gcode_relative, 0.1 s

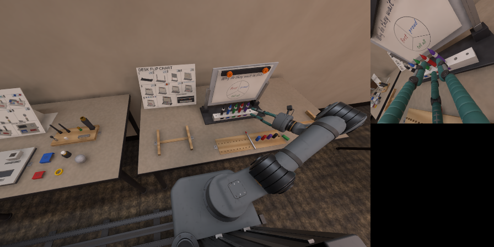R 496 -389 121, 86 42 -29, 42 -90 -7, 33. Base. Camera 13 156 734, 60 -11 -79, -17 -98 0

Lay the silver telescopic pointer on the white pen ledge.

G91 G1 X-5.1 Y3.0 Z-3.6 A-1.0 B3.8 C-1.0 S33.2
